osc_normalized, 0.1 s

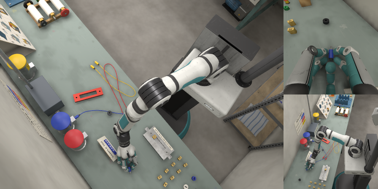R 604 24 17, 43 64 -64, 21 -75 -62, 26, tips 0 -24 147, 23 -8 147, 9 14 146, 12 -17 93, -17 -5 146. Base. Camera 712 -63 1323, -35 -9 -93, -62 77 16

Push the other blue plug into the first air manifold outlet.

[0.000, 0.000, 0.000, 0.000, 0.000, 0.000, 0.68, 0.000, 0.000, 0.000, 0.000, 0.000, 0.000, -0.037, -0.140, -0.036, 0.000, 0.000, 0.000, 0.119, -0.028, -0.023, 0.000, 0.000, 0.000]
